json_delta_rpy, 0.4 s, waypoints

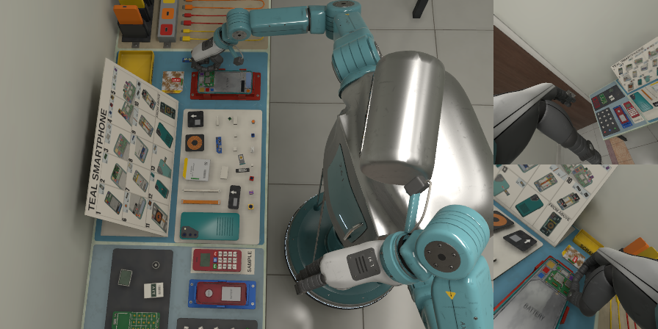R 368 -532 859, 3 11 -99, 96 -27 0, 0, tips 17 40 106, 19 50 107, 7 45 63. L 256 198 1483, 0 0 -100, -100 0 0, 96, tips 15 12 123, 21 -106 124, 4 -106 125. Base. Camera 387 268 2296, -4 -32 -95, -97 24 -4

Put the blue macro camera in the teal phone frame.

{"right": {"position": {"x": -1.4, "y": -3.4, "z": 3.0}, "thumb": {"thumb_x": 1.0, "thumb_y": 1.0, "thumb_z": -1.0}, "index": {"index_x": 0.0, "index_y": -1.0, "index_z": -1.0}, "middle": {"middle_x": 0.0, "middle_y": -0.8, "middle_z": 0.6}}, "left": {"position": {"x": 0.7, "y": -0.9, "z": 0.3}, "rotation": {"roll": 0.1, "pitch": 0.0, "yaw": 0.0}}, "base": {"forward": -0.2, "left": 0.4, "turn_left": 0.0}}
